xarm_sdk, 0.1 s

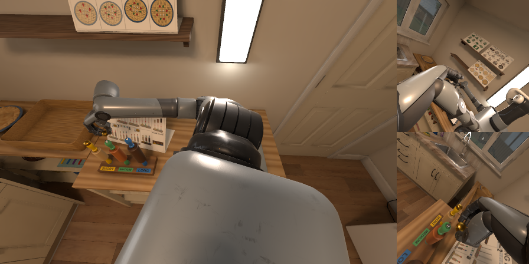R 587 -290 323, 0 1 -100, 94 35 0, 20, tips 17 28 123, 25 65 124, 6 64 124, -14 43 56. L 169 294 835, -27 -93 -24, -96 28 -1, 96, tips 17 13 122, 29 -106 123, 6 -107 125, -18 -107 121. Base. Head -71 54. Camera 73 -70 835, 19 -56 -81, -95 -32 0
right.set_servo_cartesian([587.0, -290.0, 322.6, 179.8, -0.3, 110.6])
right.set_gripper_position(174)
right.move_thumb(16.5, 28.5, 123.0)
right.move_index(25.2, 65.0, 124.3)
right.move_middle(5.6, 64.2, 124.0)
right.move_ring(-13.6, 43.0, 56.2)
left.set_servo_cartesian([168.5, 294.1, 835.1, -178.3, -76.0, -107.8])
left.set_gripper_position(850)
left.move_thumb(16.9, 12.7, 121.9)
left.move_index(29.1, -106.0, 123.5)
left.move_middle(5.6, -106.9, 124.6)
left.move_ring(-18.0, -107.0, 121.0)
base.move(0.0, 0.0, 0.0)
head.move(-71.4, 54.0)

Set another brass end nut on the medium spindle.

right.set_servo_cartesian([585.7, -285.7, 321.9, 179.7, -0.4, 110.5])
right.set_gripper_position(44)
right.move_thumb(17.6, 39.6, 120.2)
right.move_index(25.2, 59.4, 123.3)
right.move_middle(5.6, 60.4, 122.9)
right.move_ring(-13.4, 43.2, 56.2)
left.set_servo_cartesian([168.7, 294.2, 835.0, -178.4, -76.0, -107.8])
left.move_thumb(16.8, 12.6, 122.0)
head.move(-71.3, 53.9)
